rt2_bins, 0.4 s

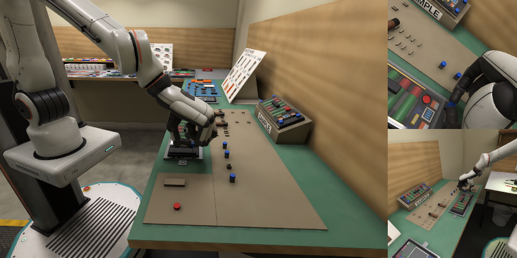R 590 58 857, 0 0 -100, 93 37 0, 0, tips 24 51 154, 26 80 156, 9 64 89, -14 61 80, -31 59 72. Base. Camera 749 -343 1143, -32 83 -46, 93 37 1

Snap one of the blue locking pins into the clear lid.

0 128 128 123 128 129 128 255 128 128 128 128 128 128 128 128 128 128 128 128 128 128 128 128 128 128
